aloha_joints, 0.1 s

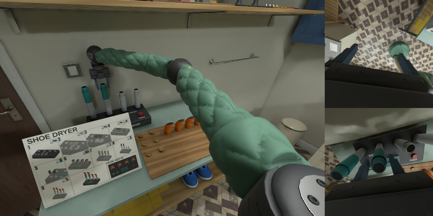R joints 94 28 -89 60 -92 89 -138, 1035 -223 287, 9 -2 -100, -17 -99 0, 53. L joints 20 116 -8 103 117 -97 9, 528 693 539, 0 0 -100, 0 -100 0, 110. Torso joints 688. Base. Head -35 33. Camera 136 -48 668, 68 -49 -54, -58 -81 1
[0.357, 2.027, -0.133, 1.801, 2.047, -1.700, 0.150, 1.00, 1.636, 0.482, -1.562, 1.051, -1.605, 1.558, -2.401, 0.48, 0.688, 0.000, 0.000, 0.000, -0.619, 0.570]

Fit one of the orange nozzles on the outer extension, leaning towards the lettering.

[0.356, 2.027, -0.132, 1.801, 2.047, -1.700, 0.150, 1.00, 1.674, 0.483, -1.550, 1.048, -1.590, 1.601, -2.406, 0.48, 0.688, 0.000, 0.000, 0.000, -0.618, 0.570]
